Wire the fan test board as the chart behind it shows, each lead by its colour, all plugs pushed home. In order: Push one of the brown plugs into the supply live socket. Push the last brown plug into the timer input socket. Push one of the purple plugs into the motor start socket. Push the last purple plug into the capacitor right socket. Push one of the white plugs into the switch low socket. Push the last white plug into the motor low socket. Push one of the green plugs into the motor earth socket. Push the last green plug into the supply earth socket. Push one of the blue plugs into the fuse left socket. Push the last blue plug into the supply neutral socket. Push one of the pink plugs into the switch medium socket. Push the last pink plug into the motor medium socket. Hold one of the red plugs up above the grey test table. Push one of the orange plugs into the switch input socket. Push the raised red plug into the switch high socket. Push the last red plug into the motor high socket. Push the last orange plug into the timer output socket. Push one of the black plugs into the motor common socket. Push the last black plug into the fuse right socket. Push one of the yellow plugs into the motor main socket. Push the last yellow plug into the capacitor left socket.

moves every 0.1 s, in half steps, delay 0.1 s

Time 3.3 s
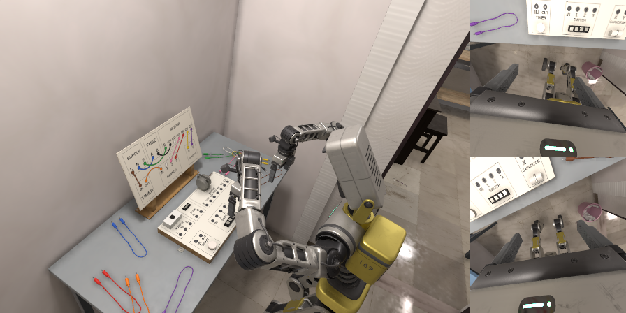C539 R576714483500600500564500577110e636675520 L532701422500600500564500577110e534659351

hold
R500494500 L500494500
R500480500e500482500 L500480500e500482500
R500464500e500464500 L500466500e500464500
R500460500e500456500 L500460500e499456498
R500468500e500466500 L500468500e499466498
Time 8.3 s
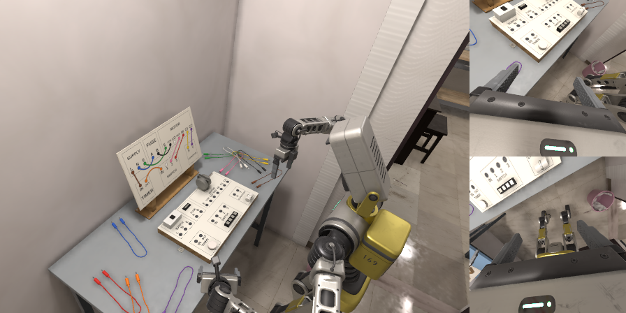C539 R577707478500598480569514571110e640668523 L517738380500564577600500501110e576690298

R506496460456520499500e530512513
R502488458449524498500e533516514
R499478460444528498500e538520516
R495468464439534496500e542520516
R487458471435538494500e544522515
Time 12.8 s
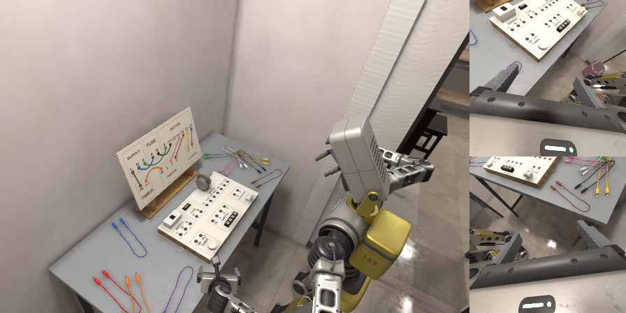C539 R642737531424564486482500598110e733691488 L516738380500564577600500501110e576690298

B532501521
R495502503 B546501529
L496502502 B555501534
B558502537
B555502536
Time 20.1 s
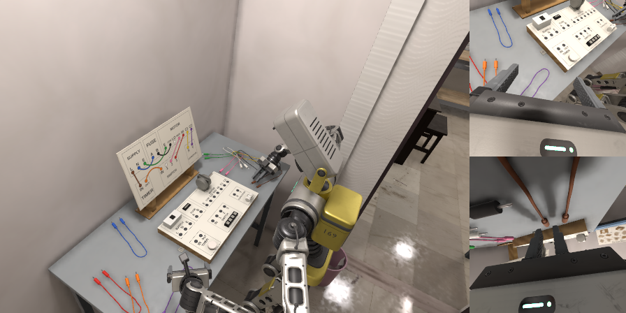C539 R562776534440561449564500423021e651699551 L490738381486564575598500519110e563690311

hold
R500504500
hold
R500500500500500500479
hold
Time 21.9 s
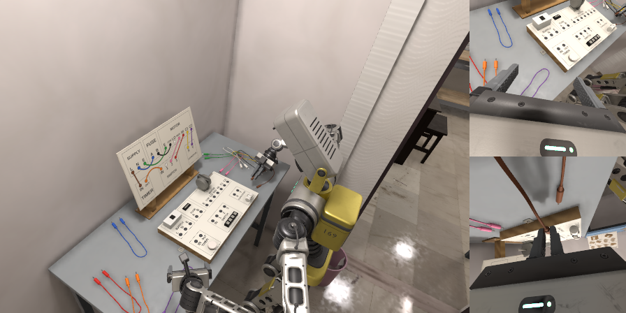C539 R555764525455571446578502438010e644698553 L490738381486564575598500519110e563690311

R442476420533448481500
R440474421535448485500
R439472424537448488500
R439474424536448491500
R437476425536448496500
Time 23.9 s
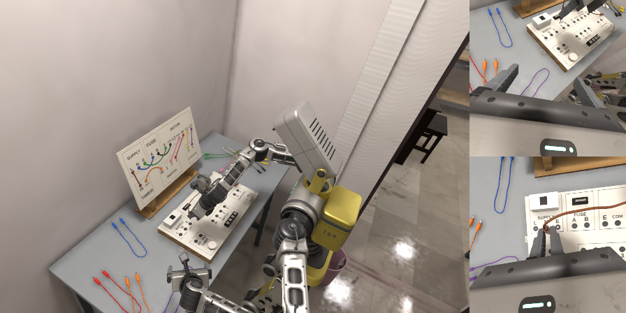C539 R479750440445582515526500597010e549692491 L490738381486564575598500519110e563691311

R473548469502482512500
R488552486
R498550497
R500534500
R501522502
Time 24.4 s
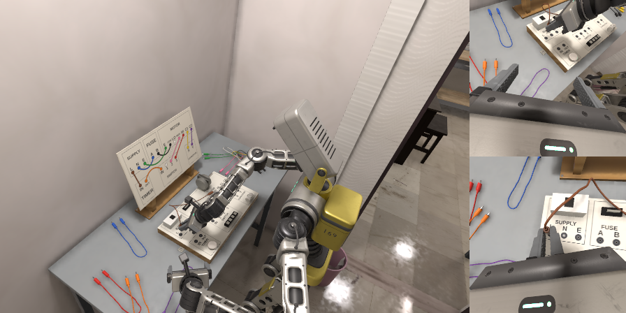C539 R476761436440579511518500598010e549698486 L490738381486564575598500519110e563690311

R501510502
R501504502500500500500
R500502500
hold
hold
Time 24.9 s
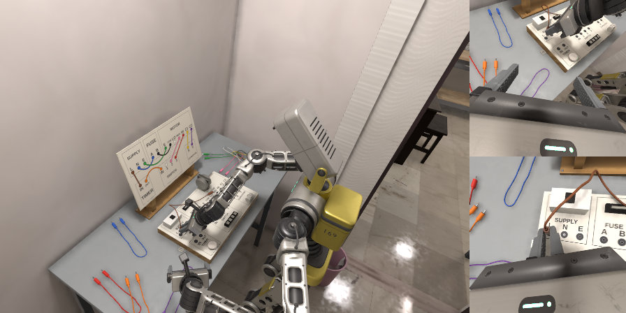C539 R476763436440579511518500598010e549699486 L490738381486564575598500519110e563690311

hold
hold
hold
hold
hold
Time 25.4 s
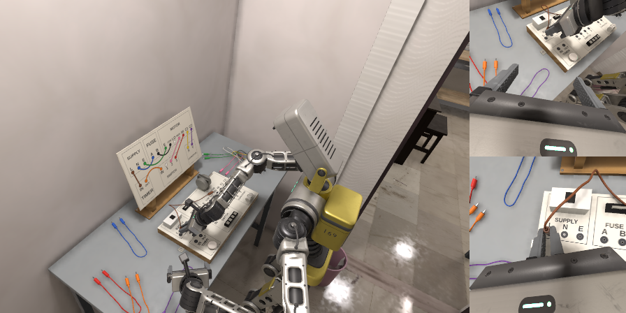C539 R476763436440579511518500598010e549699486 L490738381486564575598500519110e563690311

hold
hold
hold
hold
hold
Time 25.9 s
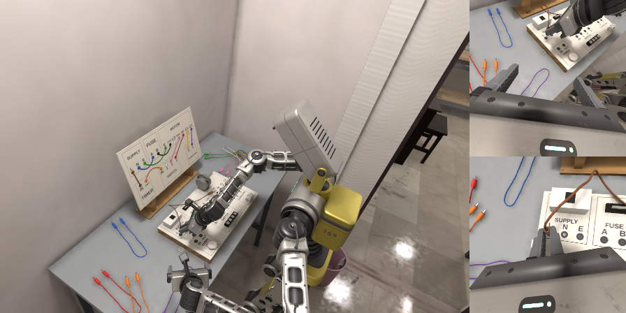C539 R476763436440579511518500598010e549699486 L490738381486564575598500519110e563690311

R500504500499500503500
R500508500500500504500
R500510500e504520503
R500510500e504522503
R499512503
R498512501
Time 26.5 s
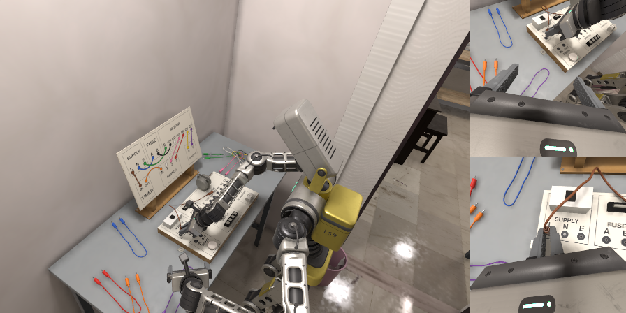C539 R475765436438578511518500598010e550703487 L490738381486564575598500519110e563690311

R500514500
R500518500
R501522502
R503520501
R503522501
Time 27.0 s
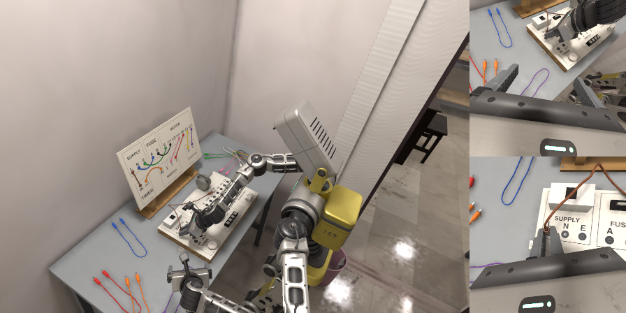C539 R475767436437577511518500598010e550704486 L490737381486564575598500519110e563690311

R501524502
hold
hold
hold
hold
hold
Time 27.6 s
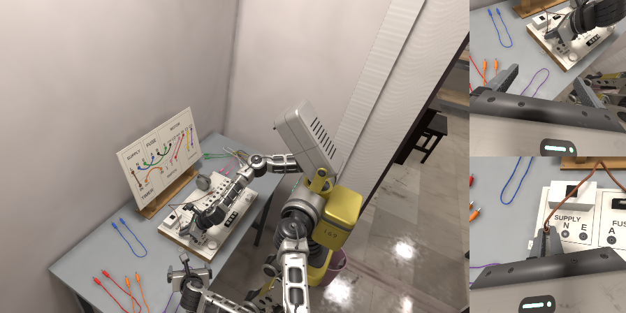C539 R475769436437577511518500598010e550705486 L490738381486564575598500519110e563690311

hold
R501506502
R501498502500500496510
R501496502501500497508
hold
R501498497
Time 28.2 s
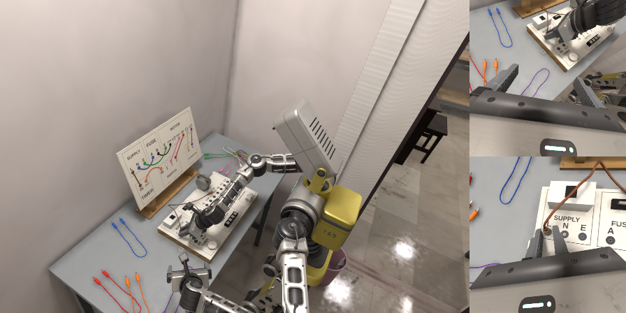C539 R475768437438577511518500598018e550705486 L490738381486564575598500519110e563690311

R501498497
R502492499
R504484500
R506468499
R508452498499498498494
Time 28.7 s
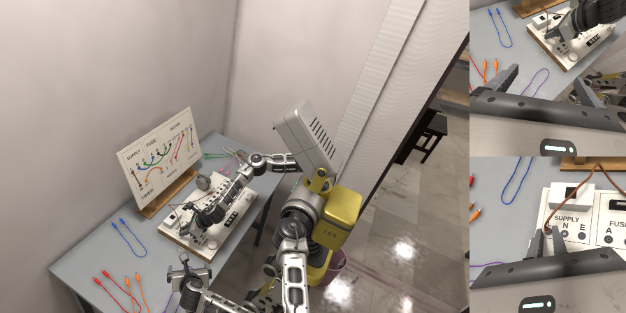C539 R476766436438577511518500598018e550703487 L490738381486564575598500519110e563690311

R511434499498494492500e494458517
R510424501498488485500e496450521
R510426510500480475500e500452528
R514436524499472466500
R519452547500464459500
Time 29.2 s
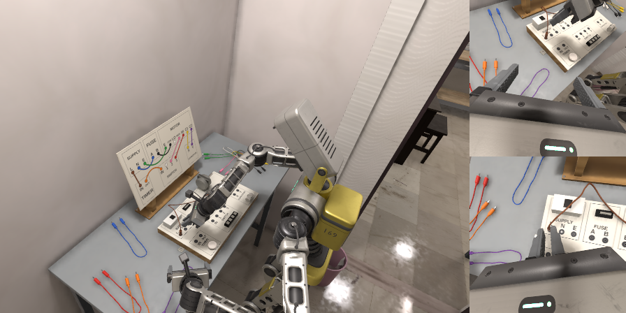C539 R479746438451587503503499600012e549692494 L490738381486564576598500519110e563690311

R525470569502462455500
R527490588506460453500
R528500599509460454500
R530504607513460454500
R531502609517460456500
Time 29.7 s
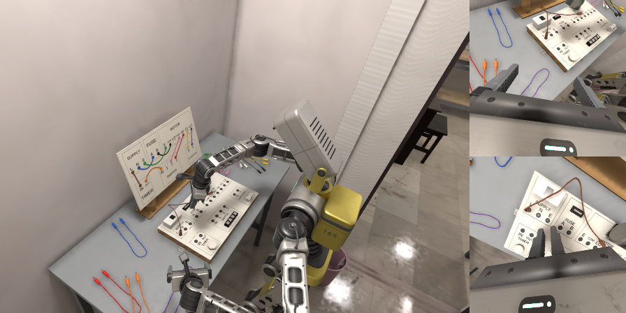C539 R487743461491600498467499595012e551690503 L490738381486564575598500519110e563690311

R529500610520460459500
R529502608523462459500
R525510598523466464500
R519524583520470470500
R513544559516478480500
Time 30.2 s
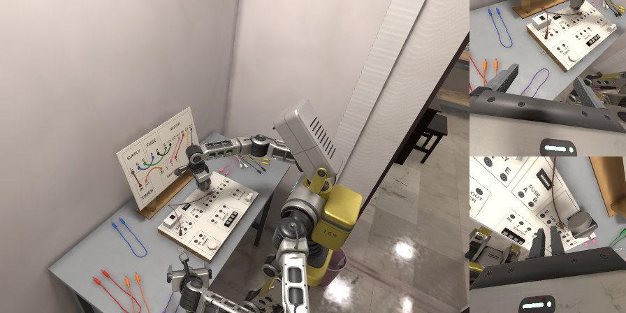C539 R493744486521597515441500580012e550690499 L490738381486564575598500519110e563690311

R509560536512488489500
R503566517507494496500
R500562504
R500548500
R500530500
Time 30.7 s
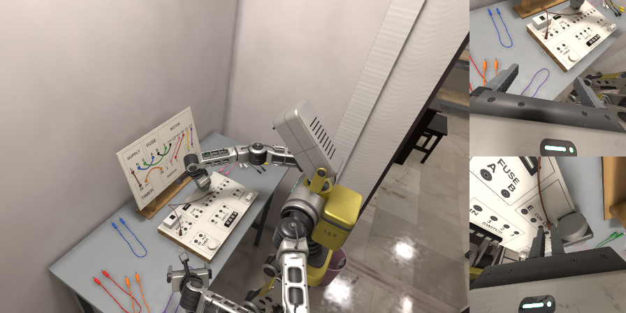C539 R495759492527593523434500575012e550698495 L490738381486564575598500519110e563690311

R498514501
hold
hold
R499500498
hold
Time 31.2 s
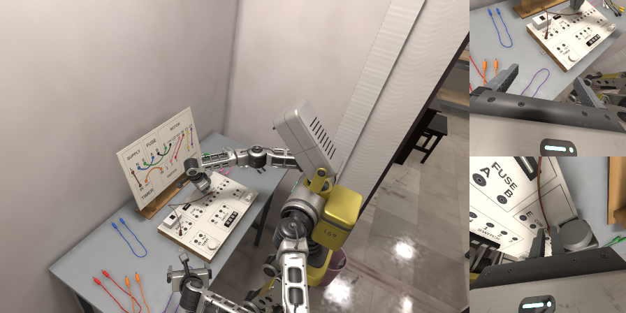C539 R495762492527593524434500575012e550699494 L490738381486564575598500519110e563690311

hold
R500512500
R499526498498502501500
R501534497
R499536498
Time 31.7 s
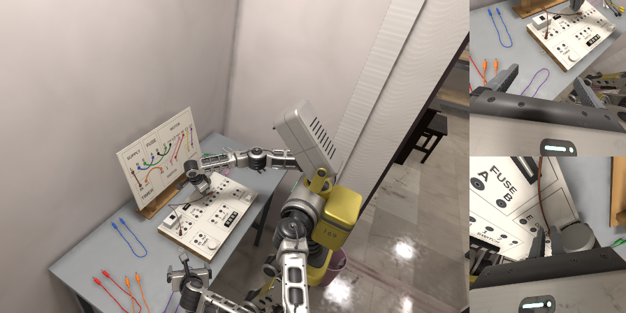C539 R495767492527594522435500576012e550702492 L490738381486564575598500519110e563690311

R500530500
R499520498
R500508500
hold
hold
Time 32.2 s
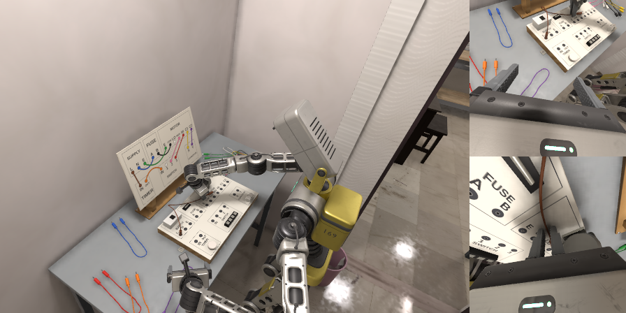C539 R495771492526594523435500576012e550704488 L490738381486564575598500519110e563690311

R498500501500500500488
hold
hold
hold
hold
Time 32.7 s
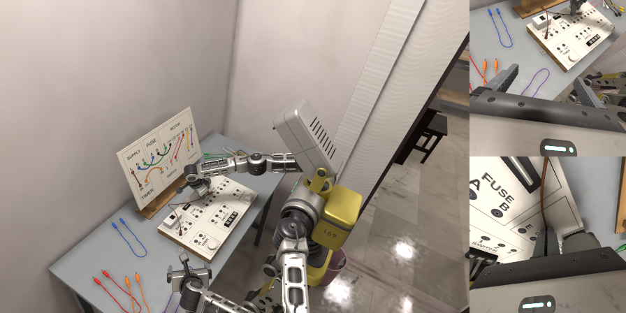C539 R494771492526594523435500576002e550704487 L490738381486564575598500519110e563690311

hold
hold
R500492500
R500482500
R501464502e501472534
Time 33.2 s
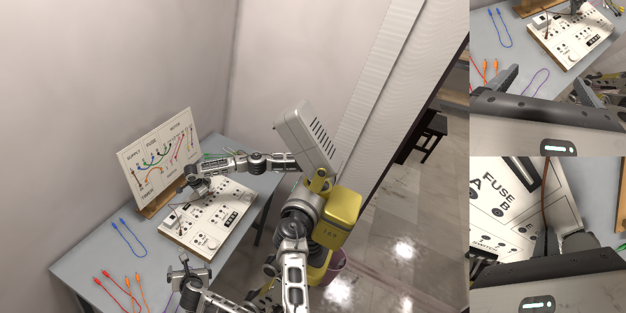C539 R494768492526594523435500576002e550703489 L490738381486564575598500519110e563690311

R502450499
R506446499500498500500
R513448495500492500500
R530462492500482500500
R546476488499474498500
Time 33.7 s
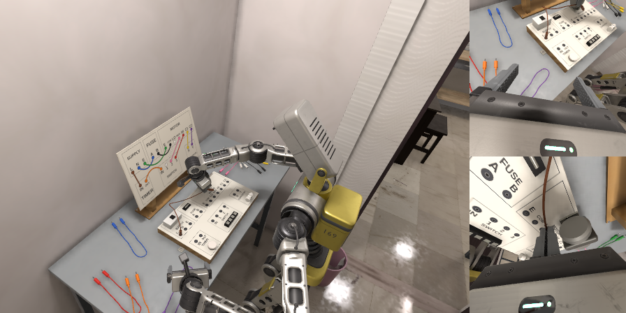C539 R497757491524594525430499571002e551695502 L490738381486564576598500519110e563690311

R564488483499464498500
R577498477499456498500e529486571
R572514480500458500500e527496556
R553530484499470498500e519508533
R529546491499482498500e506516510
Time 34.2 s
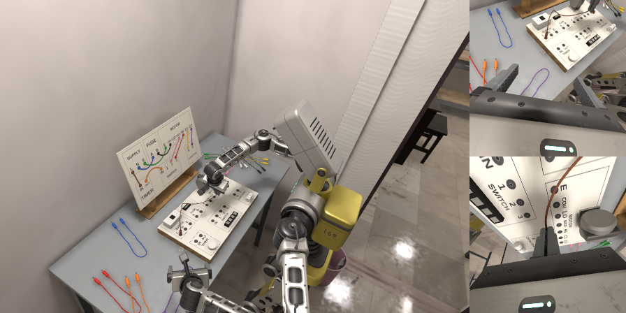C539 R514758486514594531410499544002e558693518 L490737381486564576598500519110e563689311

R511556496
R502550499
R500544500
R500530500
R499516498500500500520
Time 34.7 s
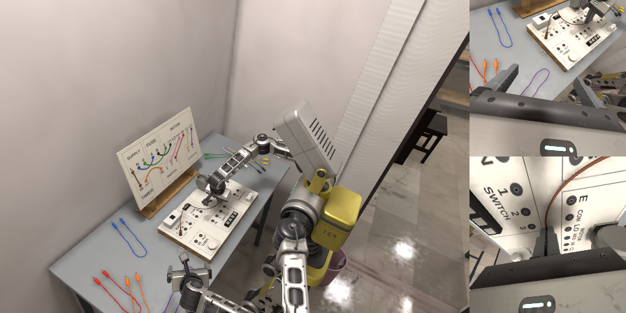C539 R516770486514594532409500541002e558699517 L490738381486564575598500519110e563691311

R499506498
R500502500500500500516
R503498505505500497500
R504492511515500494500
R509484520526500490500
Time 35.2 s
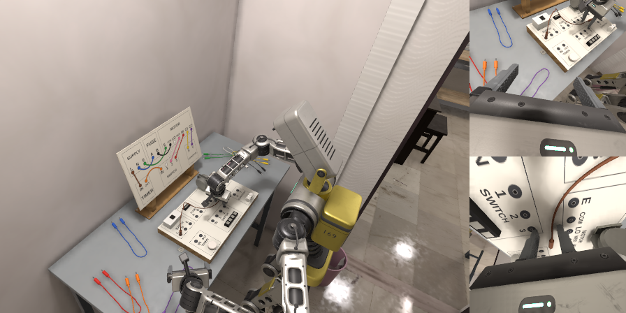C539 R516770487516592536409500541036e557699515 L490738381486564575598500519110e563691311

R513478527537500484500e477484455
R513476532544500480500e474476441
R513474532546500479500e478482441
R511476528540500482500e483498450
R511482519529500486500e489504465
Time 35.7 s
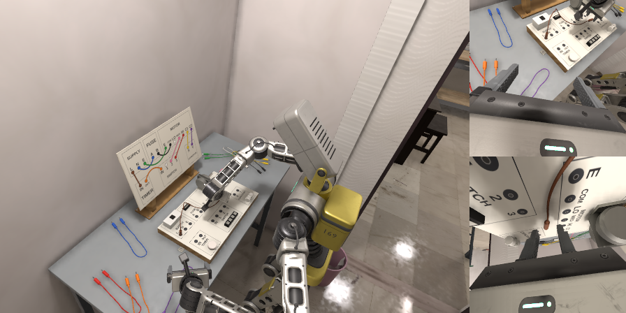C539 R520764495531567568409500541036e551696503 L490738381486564575598500519110e563690311

R507488512518500492500
hold
R501500502503500498500
hold
hold
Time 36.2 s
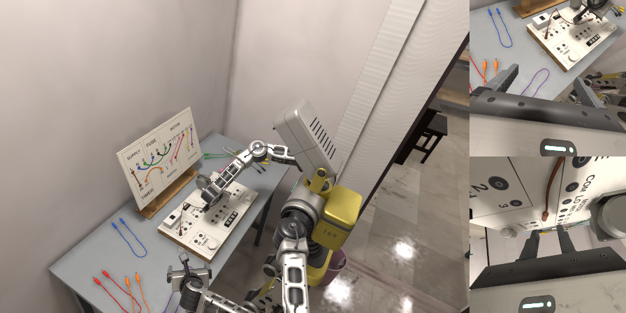C539 R520762496533562572409500541036e551696500 L490738381486564575598500519110e563690311

hold
hold
hold
hold
hold
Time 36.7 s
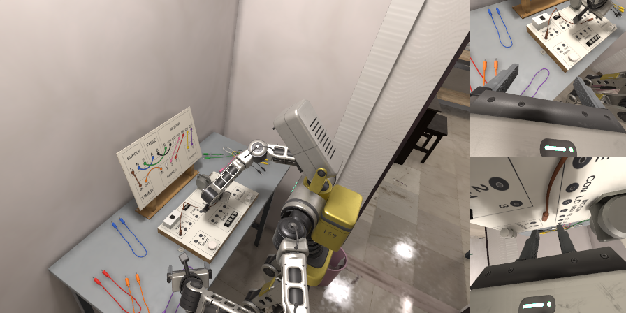C539 R520762496532562572409500541036e551696500 L490738381486564575598500519110e563690311

hold
hold
hold
hold
hold
